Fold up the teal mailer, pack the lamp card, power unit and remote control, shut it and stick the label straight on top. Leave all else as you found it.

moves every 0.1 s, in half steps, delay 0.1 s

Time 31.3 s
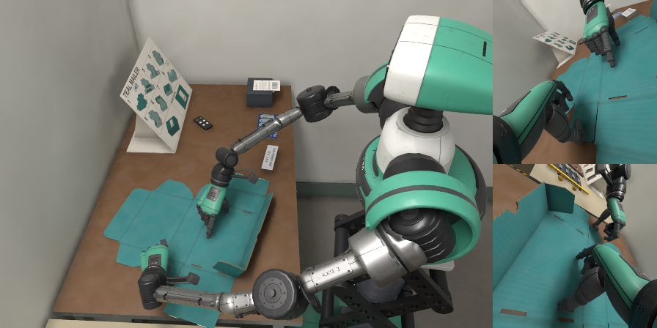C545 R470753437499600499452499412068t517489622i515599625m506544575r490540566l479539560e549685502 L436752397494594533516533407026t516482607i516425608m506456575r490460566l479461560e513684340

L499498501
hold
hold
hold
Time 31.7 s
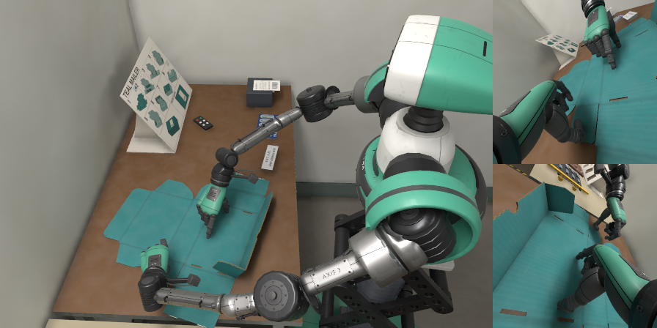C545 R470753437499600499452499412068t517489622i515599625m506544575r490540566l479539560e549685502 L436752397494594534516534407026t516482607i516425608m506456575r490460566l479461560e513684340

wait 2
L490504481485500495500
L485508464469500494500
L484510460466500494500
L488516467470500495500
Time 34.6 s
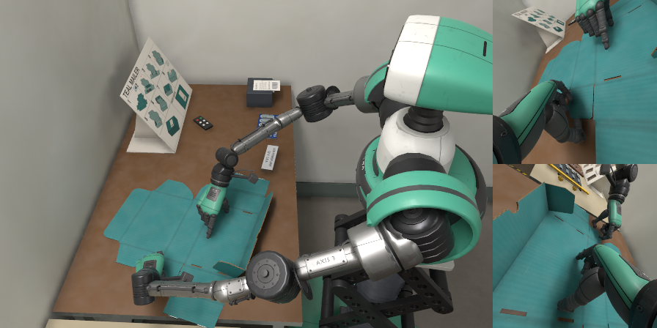C545 R470753437499600499453499412067t517489622i515599626m506544575r490540566l479539560e549685502 L433757390498599510517510402027t515483606i516425608m506456575r490460566l479461560e510680346

Ri501495501 L509502530
Ri501498500 Lt504498500
Rt500502500i501500500 L502504517t505497499
Rt499502500i501501500
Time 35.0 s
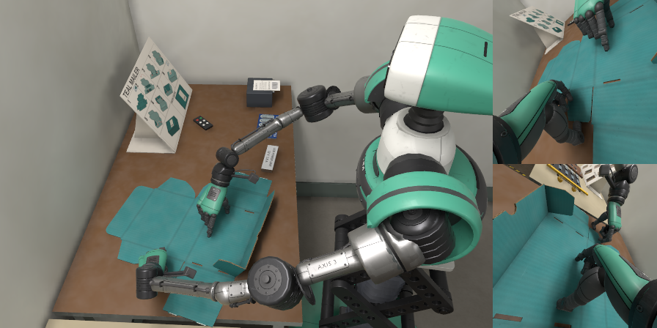C545 R470753437498600499452498412064t519490622i515595626m506544575r490540566l479539560e549685502 L434757392497600509517510402029t513484607i516425608m506456575r490460566l479461560e510680345

Lt506496499
Lt506495498
Ri501501500
Lt507495498
Ri501502500 L501502513504500499500t507495498
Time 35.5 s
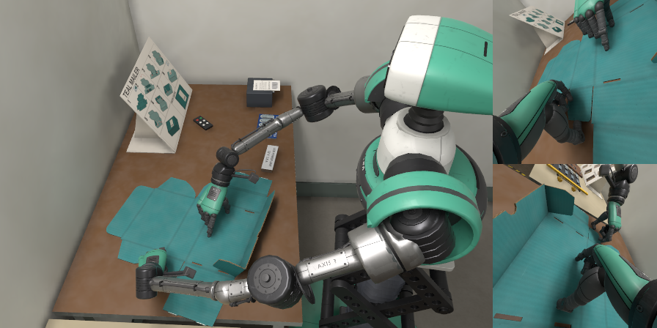C545 R470753437498600499452498412064t519490622i515595626m506544575r490540566l479539560e549685502 L434757392497600509517510402027t514483607i516425608m506456575r490460566l479461560e510680346

Ri501503499 L501502510t507495498
Rt498502500 L501498507511500500500
Ri501504499 L501494507521500502500t507495498
Ri501504499 L503488509525500503500
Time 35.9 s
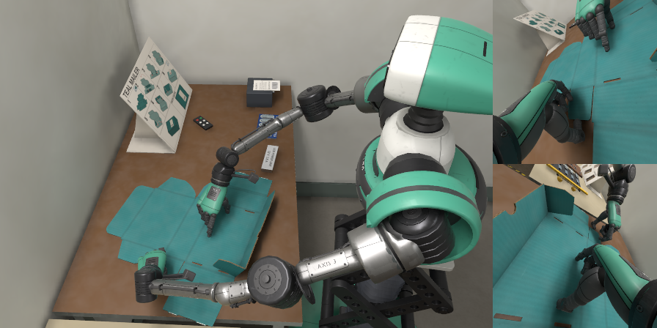C545 R470753437498600499452498412065t519490622i515595626m506544575r490540566l479539560e549685502 L434756392497599517516517403026t516481607i516425608m506456575r490460566l479461560e510681345

L503486511523500503500
L504484513520500503500t506496498
Rt497502501 L504486513520500503500t506496498
Ri501503500 L503490514516500502500
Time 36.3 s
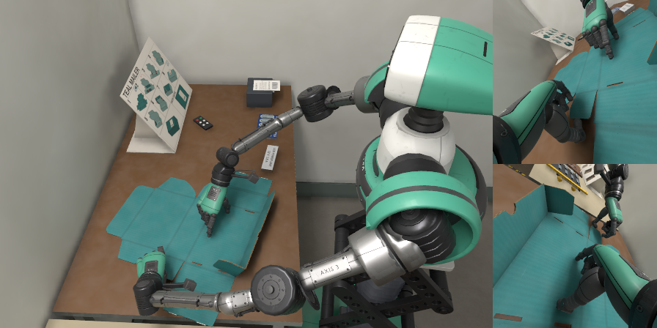C545 R470753437498600499452498412065t519490622i515595626m506544575r490540566l479539560e549685502 L434753392494595530516531406025t516480606i516425608m506456575r490460566l479461560e512683342

hold
Rt497502500i502502500 L503502514t505498499
hold
Rt496502500
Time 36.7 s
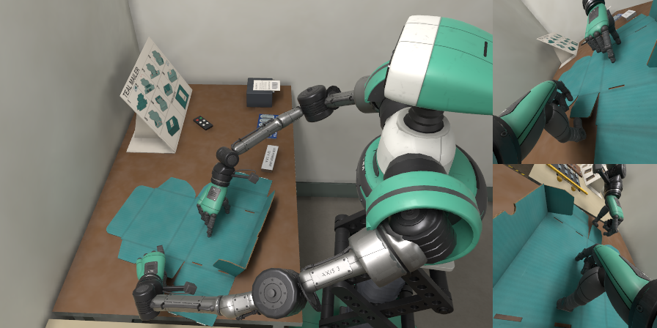C545 R470753437498600499452498412065t519490622i516595626m506544575r490540566l479539560e549685502 L434752392494594533515533407024t517480605i516425608m506456575r490460566l479461560e512683342

Lt505499500
Ri501502500 Lt505500500
L501500516
L502494517497500497500t505499500
L502488520489500497500t504499500
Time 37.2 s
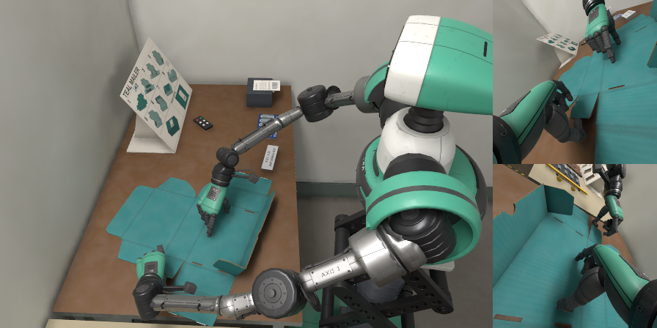C545 R470753437498600499452498413064t518490622i516595626m506544575r490540566l479539560e549685502 L434751392494594533515533407026t517481606i516425608m506456575r490460566l479461560e512683341

L504488521479500495500e496484473
L505490523473498495500e491478479
L507492524472498494500e487474490
Rt496502500 L507492527470500492500
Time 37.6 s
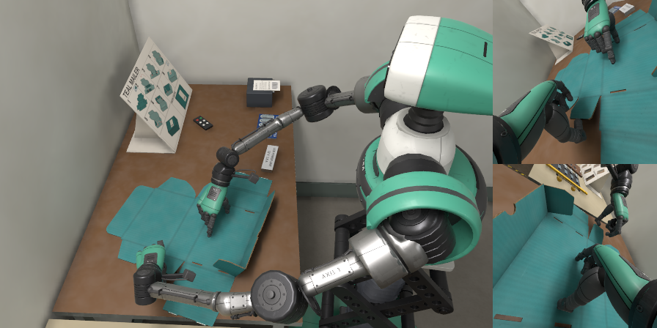C545 R470753437498600499452498413064t518490622i515595626m506544575r490540566l479539560e549685502 L434749394496598518516518403026t517482606i516425608m506456575r490460566l479461560e511679337

L507494527468500492500
L508494528469500494500
Ri501503499 L508498528469500494500
L509500527470500492500
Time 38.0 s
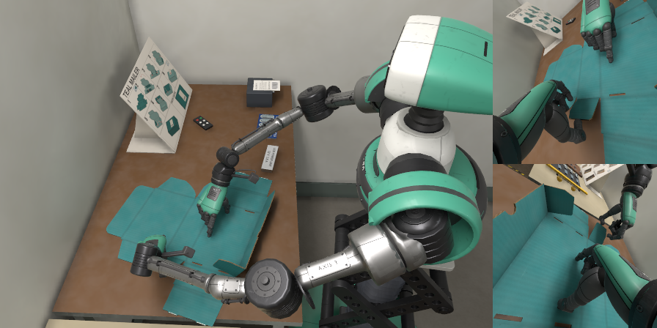C545 R470753437498600499452498413064t517490622i515595626m506544575r490540566l479539560e549685502 L435746396500600496517496401027t516482606i516425608m506456575r490460566l479461560e507673341

L511502529470500492500
Ri502502500 L511504531469500494500
L512506533469500494500
Ri502501501 L513508537470498495500
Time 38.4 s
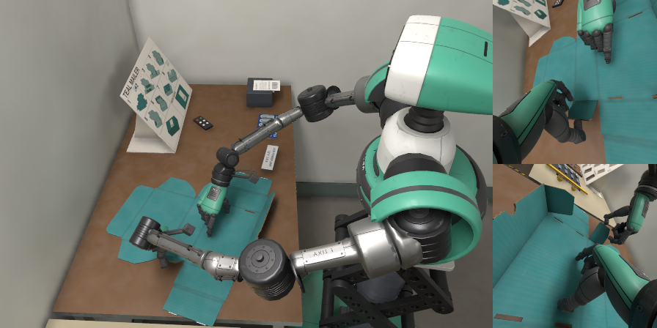C545 R470753437498600499452498413064t517490622i515596626m506544575r490540566l479539560e549685502 L437744400504597475516475405027t516482607i516425608m506456575r490460566l479461560e504668351

L516510540476498495500t504497500
Ri502500500 L515514544489498497500
L512518541507496502500
Ri502501500 L509522538524492505500
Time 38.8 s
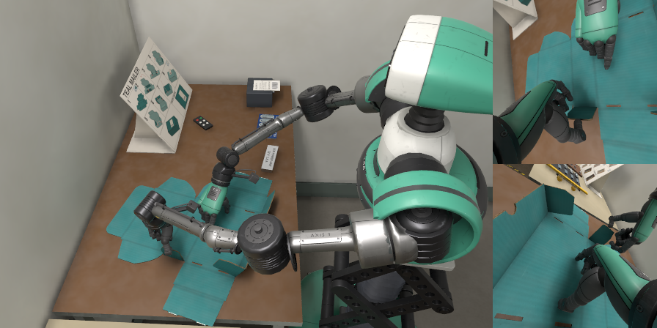C545 R470753437498600499452498413064t517491622i515596626m506544575r490540566l479539560e549685502 L439742407506593463516463409026t518482606i516425608m506456575r490460566l479461560e504667360

L506526533534490506500t502497500
L504524533539486509500t500498500
Ri502500500 L502512537538484511500t499499500e511524445
L506520535538484511500t498500500e515528455
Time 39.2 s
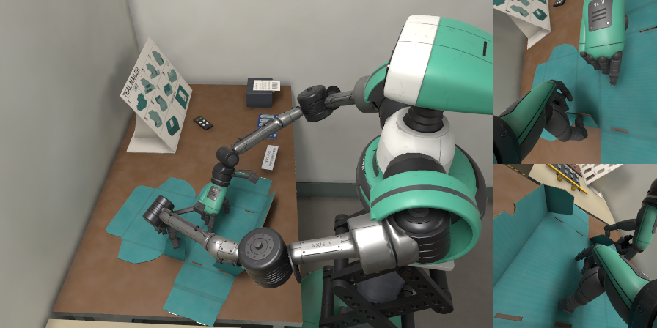C545 R470753437499600499452498413064t517491622i516596626m506544575r490540566l479539560e549686502 L441745416503599485525485404024t520479606i516425608m506456575r490460566l479461560e506672349

Ri501501500 L505528534538484511500
L504534527535486511500t498501500
L502534520529488511500t498501500
L500528511522492509500
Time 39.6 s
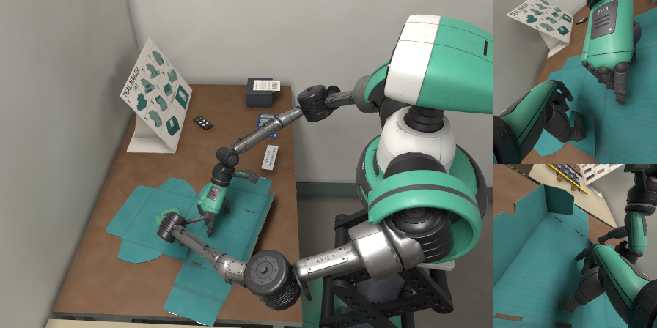C545 R470753437498600499452498413064t517491622i516596626m506544575r490540566l479539560e549685502 L443751423496599510534511407025t517480606i516425608m506456575r490460566l479461560e510680343

L498520507514496506500
Ri501502499 L497516503t499501500
L499512501503500500500
L495484486503502500500
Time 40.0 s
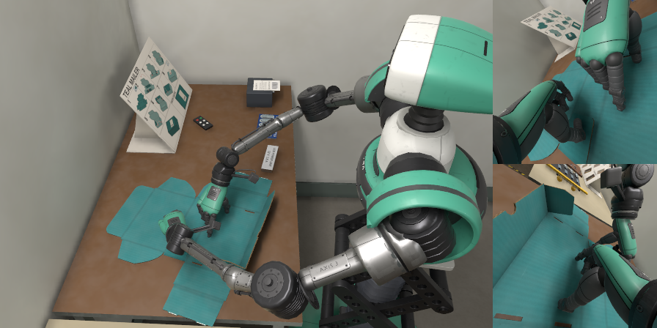C545 R470753437498600499452498412064t517491622i516596626m506544575r490540566l479539560e549685502 L443754425492598518536520409026t516481606i516425608m506456575r490460566l479461560e512683343

Ri501502500 L488442462504506502500
Ri501501500 L483416436506510503500
L483418419507516502500t501500501
Ri501500500 L489438405506522500500t501500500e508478442
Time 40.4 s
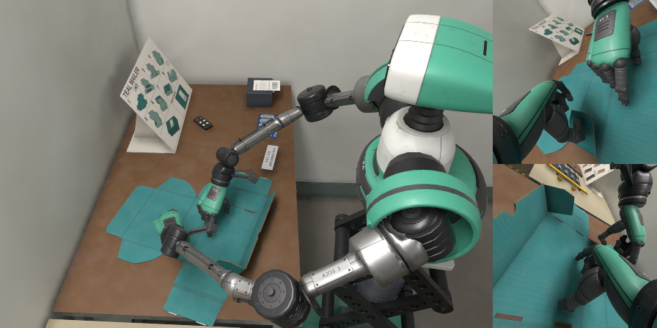C545 R470753437499600499452498412064t517491622i516596626m506544575r490540566l479539560e549685502 L441742416491597522532523408026t516481606i516425608m506456575r490460566l479461560e513679332

Ri501500501 L498464394501526499500e511480448
Ri501499501 L507486388497528497500
L515500386494532497500
L524514389493532498500
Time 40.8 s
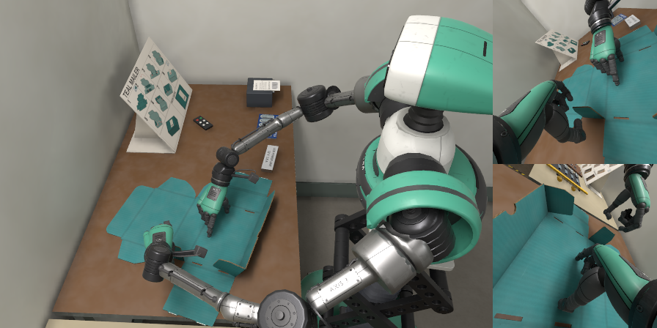C545 R470753437498600499452498412064t517491622i515596626m506544575r490540566l479539560e549686502 L441735395496597523515523404026t517481606i516425608m506456575r490460566l479461560e515677322

L530530396490528498500
Ri501500500 L540548406490524498500
Ri501501500 L547560413490522498500
L548566420489520500500e522502471
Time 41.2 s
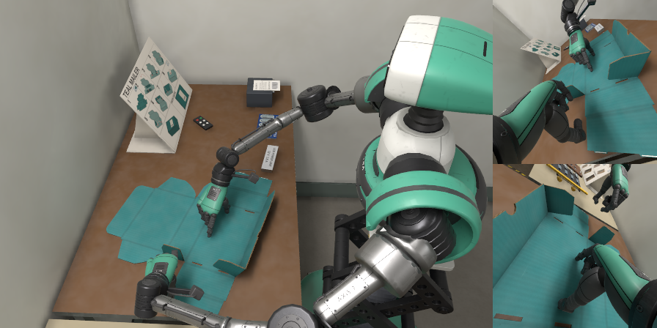C545 R470753437498600499452498412064t517490622i515595626m506544575r490540566l479539560e549686502 L449742374499599517496517402026t517481606i516425608m506456575r490460566l479461560e520677315

L545566426487516498500
Ri501502499 L532560447490512498500
L518558472
L504542493
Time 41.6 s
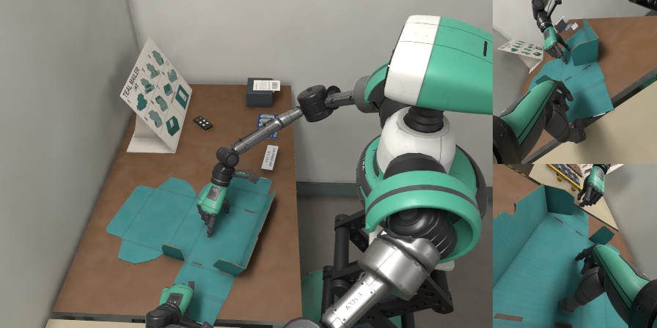C545 R470753437498600499452498412064t517490622i515596626m506544575r490540566l479539560e549685502 L457754360501599510486510402026t517481606i516425608m506456575r490460566l479461560e523679313

Ri501502500
L497506500
Ri501501500
Ri501500500
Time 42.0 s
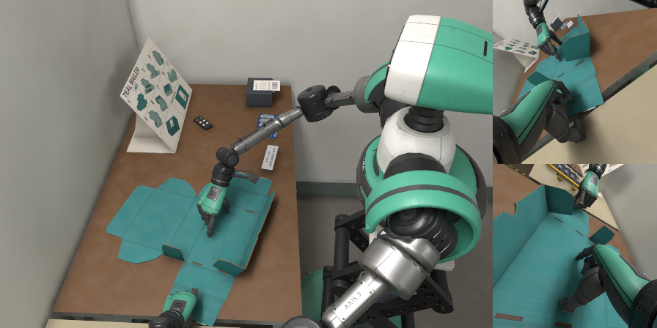C545 R470753437499600499452498412064t516491622i515596626m506544575r490540566l479539560e549685502 L458757360501600510486510401026t517481606i516425608m506456575r490460566l479461560e523680314

Lt500501501
hold
Lt499501501
Ri502499501
hold
Ri502498501
Rt498502500
hold
Ri501499500 Lt498501501
hold
Ri501500500
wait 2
Rt498501501
hold
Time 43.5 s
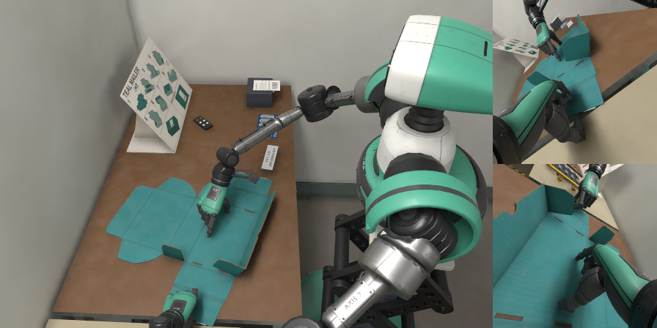C545 R470753437498600499452498412064t517491622i515596626m506544575r490540566l479539560e549685502 L458757360501600510486510401026t516482606i516425608m506456575r490460566l479461560e523680313

Ri502499501
hold
Rt499501500
Ri502500500 L497506506
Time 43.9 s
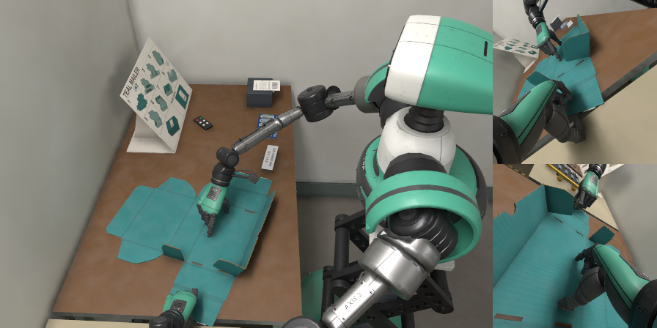C545 R470753437498600499452498412064t517491623i516595627m506544575r490540566l479539560e549685502 L458757360501600510486510401026t516481606i516425608m506456575r490460566l479461560e523680313

Ri502501500 L498504518501502499500
R504518502i502502499 L501504530501504499500
Ri501503499 L502504537501504499500
Rt499501500i501503499 L502502531
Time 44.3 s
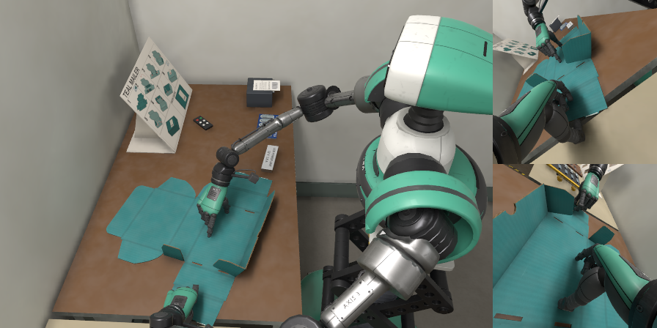C545 R470753437499600499452498412064t517491623i516596626m506544575r490540566l479539560e549685502 L458758364501600510484510402028t515483607i516425608m506456575r490460566l479461560e522680315

L502500520t500499500
L503502514501502499500t500497499
Lt501495499
Rt500501500 Lt501495498
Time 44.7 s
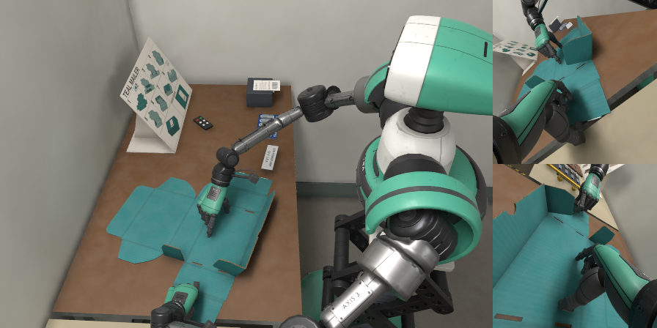C545 R470753437498600499452498412064t517491622i515596626m506544575r490540566l479539560e549685502 L458757365501600509484510402030t515485608i516425608m506456575r490460566l479461560e522680315

Lt501494498
Ri501502500 L500502511503500500500t501494498
R503516500 L498502507504500499500t501494498
Ri501499500 L497498503510500499500t501494498
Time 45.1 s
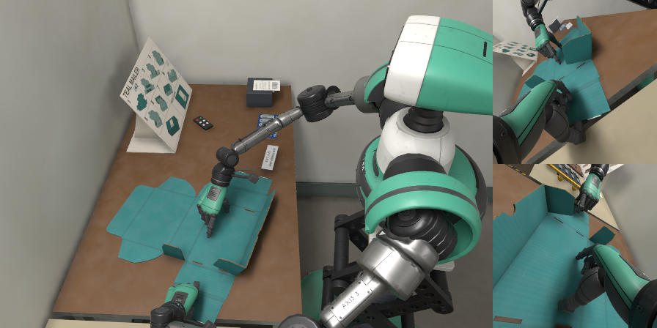C545 R470753437499600499452499412066t516490622i516598626m506544575r490540566l479539560e549685502 L458757365501599511484511402028t516483607i516425608m506456575r490460566l479461560e522681315

Ri501499500 L497492503518500496500t501494498
Rt501502500 L498486504524500496500
Ri501498501 L500482506524500496500t501495498
L501482507521502496500
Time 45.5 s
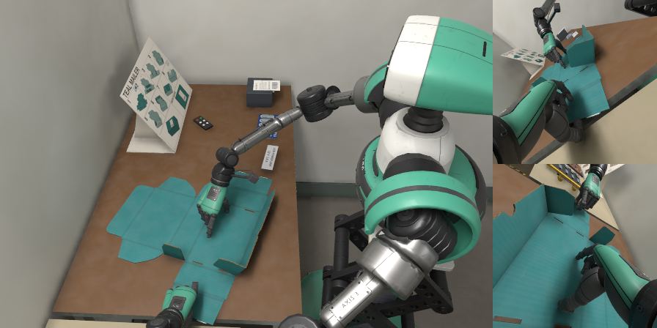C545 R470753437499600499452498412066t517490622i516598625m506544575r490540566l479539560e549685502 L458755365503597524484524404025t517481606i516425608m506456575r490460566l479461560e522682316

Rt501502501i501497501 L500482508518502496500
L500486508514500497500
Lt500498499
hold
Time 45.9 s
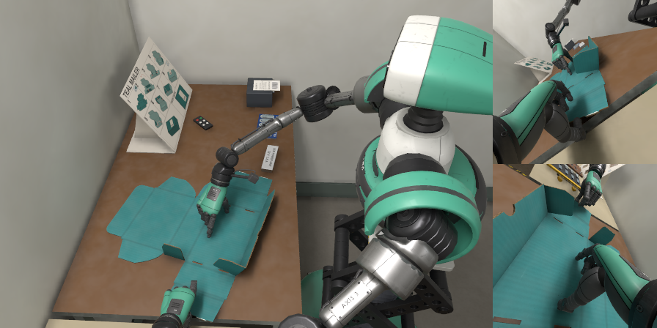C545 R470753437498600499452498412066t517490622i516597626m506544575r490540566l479539560e549685502 L458752365505594533484533407024t517479605i516425608m506456575r490460566l479461560e522683317

Lt500499500
Ri500497501
hold
L500496511t500499500
L501492513t500500501
Ri500498500 L502488517494500500500
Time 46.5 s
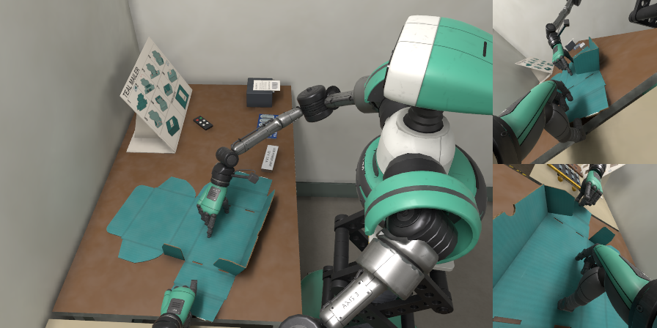C545 R470753437498600499452498412065t517490622i515596626m506544575r490540566l479539560e549685502 L458752366505594533484533407026t516481606i516425608m506456575r490460566l479461560e523683317

Ri500499500 L504486518484500501500t500499500e502480479
L504484521477500502500
Ri501500500 L504486521473500504500
Rt502502500 L505488523469500505500
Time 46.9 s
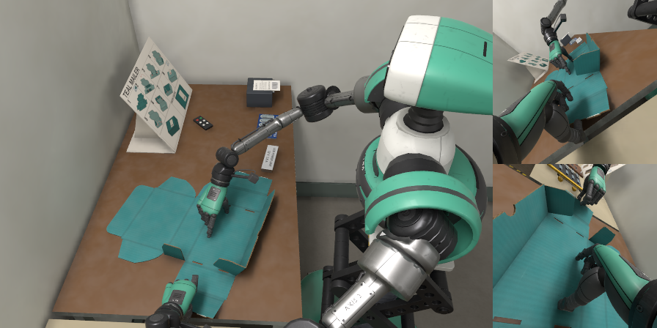C545 R470753437499600499452498412065t517490622i515597626m506544575r490540566l479539560e549685502 L459749367503598519484519403027t516482607i516425608m506456575r490460566l479461560e523679312

L505488526469500505500
L505488526469500505500t501497499
Ri500499500 L505492526470500504500
L507494527470500504500
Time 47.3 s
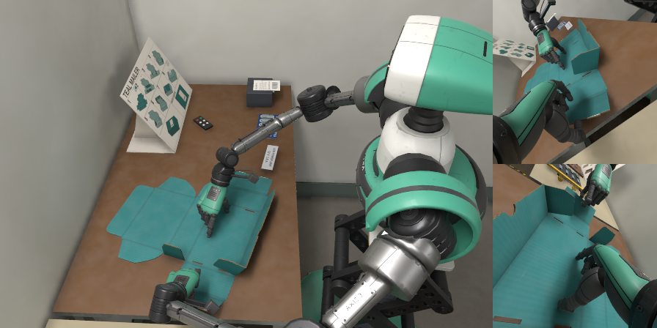C545 R470753437499600499452499412065t517490622i516597626m506544575r490540566l479539560e549685502 L459746369499600497483497401027t516483607i516425608m506456575r490460566l479461560e522674311

L508494528470500504500
L511496531469500502500t501496499
Ri500498501 L511498531469500502500
L511500534470500504500
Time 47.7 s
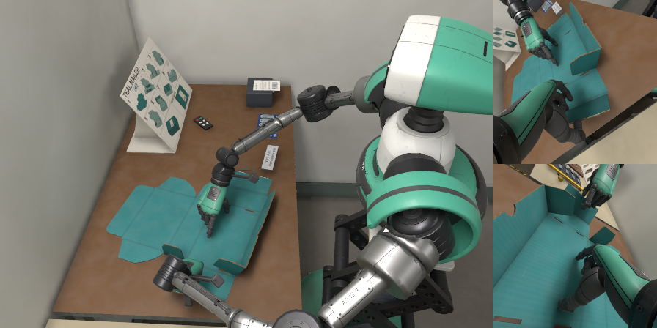C545 R470753437499600499452499412065t517490622i515597626m506544575r490540566l479539560e549685502 L461744373496597476484475404027t516482607i516425608m506456575r490460566l479461560e518671314

Ri500497501 L512502536472500505500
L509504541480500502500t502496499e477492531
Ri501498500 L502504545494500500500t502496499
L489504546509500497500
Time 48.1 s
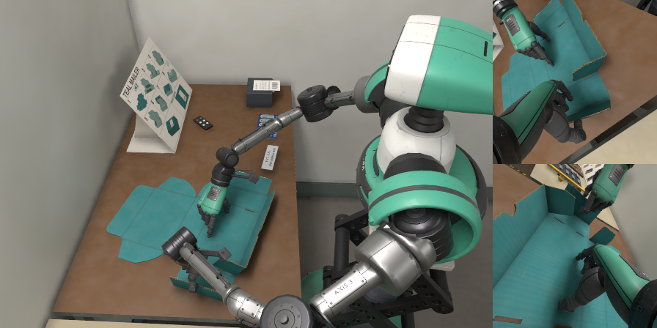C545 R470753437499600499453499412065t516490622i515597626m506544575r490540566l479539560e549685502 L462743380493593463485462409026t518481606i516425608m506456575r490460566l479461560e514670319

L474502545521500496500
L472498546531500495500
L486498544535500494500
L502502540538500494500t499499500
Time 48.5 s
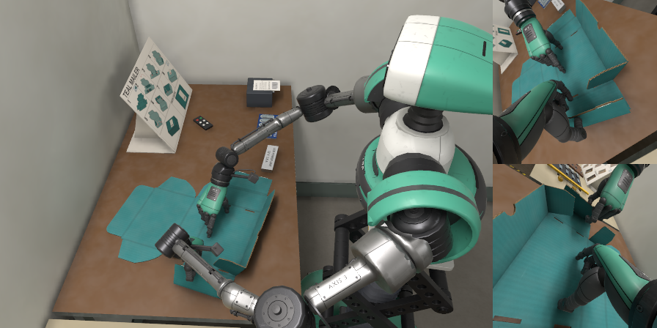C545 R470753437499600499452499412065t517490622i516598625m506544575r490540566l479539560e549685502 L459743390497598480483480403024t518480606i516425608m506456575r490460566l479461560e513673324

Ri501497501 L508506534538500494500
Ri500496501 L501498510534498495500
L485474470527492496500t499500500
Ri500496501 L474450441520488498500
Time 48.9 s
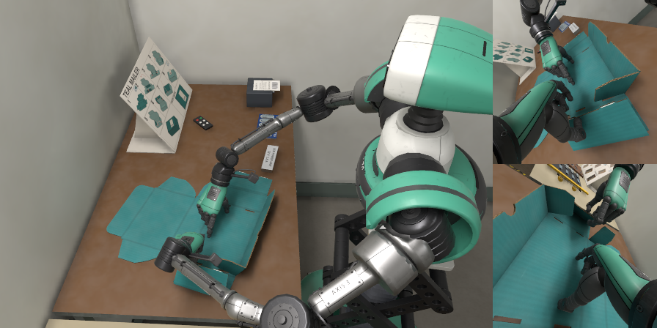C545 R470753437499600499452499412065t517490622i516597626m506544575r490540566l479539560e549685502 L459742392500600504485504401024t517480606i516425608m506456575r490460566l479461560e517677320

Ri500495501 L479444443513490499500
L485454461507494499500t500501501e508478473
L490476481
hold
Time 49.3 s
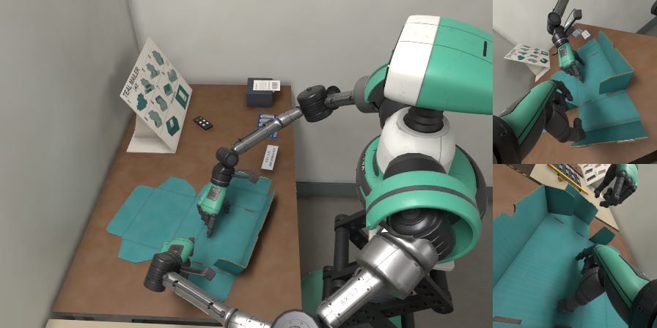C545 R470753437499600499452498412065t517490622i515597626m506544575r490540566l479539560e549685502 L456732384500599510490510401025t516481607i516425608m506456575r490460566l479461560e519673314

Lt500501500
hold
hold
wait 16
R503470503t500507503i500494502e497480514 L502502523t500502500i500498500
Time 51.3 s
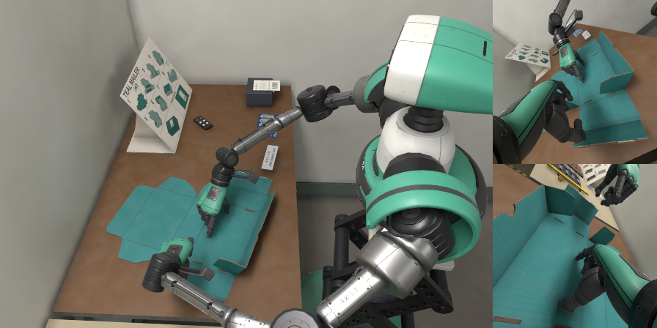C545 R470753437499600499452498412065t517490622i515597626m506544575r490540566l479539560e549685502 L456732384501599510490510401026t517482607i516425608m506456575r490460566l479461560e519673314

R507428504503502497500t499514503i500492501e498466530 L506502544497502500500t499507506i499493506
R515412507500510500500t498516497i500492494e512464544 L510502557494502500500t499511512i499488514
R535438513499520501500t498512493i500496495 L514502555493502501500t499513515i499485516
R550466521497532503500t499509487i500497490 L514502555t500517512i500484511
